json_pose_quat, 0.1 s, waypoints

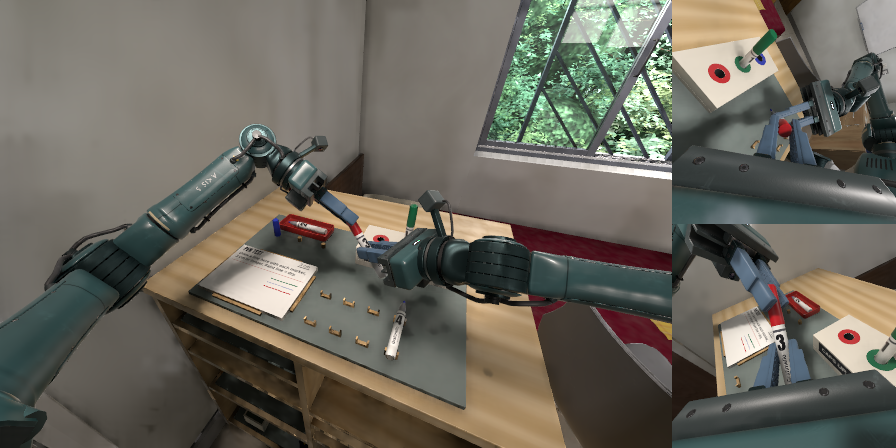R 482 42 127, 50 76 -41, 84 -54 0, 14. L 508 82 174, -13 -83 -54, -75 -27 60, 16. Base. Camera 116 19 425, 81 18 -55, 22 -98 0
{"right": {"position": [0.482, 0.042, 0.127], "rotation": [0.258, -0.737, -0.402, -0.478], "gripper": 0.014}, "left": {"position": [0.508, 0.082, 0.174], "rotation": [0.458, 0.784, -0.392, 0.147], "gripper": 0.016}, "base": [0.000, 0.000, 0.000]}

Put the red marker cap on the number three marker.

{"right": {"position": [0.485, 0.046, 0.135], "rotation": [0.263, -0.733, -0.397, -0.485], "gripper": 0.000}, "left": {"position": [0.511, 0.086, 0.181], "rotation": [0.453, 0.789, -0.392, 0.140], "gripper": 0.000}}
